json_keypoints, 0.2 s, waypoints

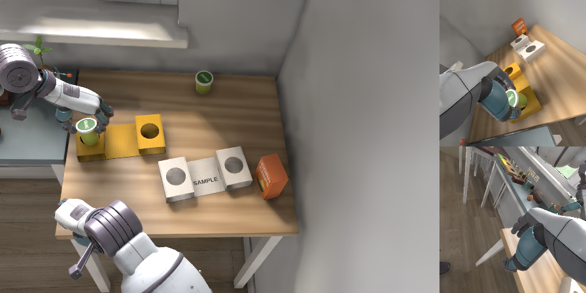R 325 63 56, 1 -1 -100, 39 92 0, 74, tips 22 11 153, 30 105 154, 6 106 154. L 584 174 89, 0 0 -100, -47 88 0, 46, tips 22 -24 153, 30 -89 154, 6 -92 154. Base. Camera 74 -228 1051, 52 5 -86, 29 -95 12
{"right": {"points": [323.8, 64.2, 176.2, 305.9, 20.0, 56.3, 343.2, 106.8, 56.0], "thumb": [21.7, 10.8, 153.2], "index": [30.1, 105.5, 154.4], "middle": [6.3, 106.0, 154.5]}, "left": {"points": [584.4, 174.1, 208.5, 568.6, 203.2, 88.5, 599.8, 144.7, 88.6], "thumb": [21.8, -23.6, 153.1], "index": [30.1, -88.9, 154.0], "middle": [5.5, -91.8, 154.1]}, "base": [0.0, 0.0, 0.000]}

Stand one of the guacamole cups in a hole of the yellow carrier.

{"right": {"points": [323.7, 64.1, 175.9, 305.7, 20.1, 56.0, 343.0, 106.7, 55.7], "thumb": [21.8, 10.8, 153.2], "index": [30.2, 104.8, 154.4], "middle": [6.3, 105.7, 154.4]}, "left": {"points": [583.9, 174.3, 190.5, 571.5, 196.9, 70.6, 595.7, 151.7, 70.5], "thumb": [22.5, -32.3, 151.9], "index": [29.9, -85.3, 154.2], "middle": [5.8, -88.5, 153.8]}}
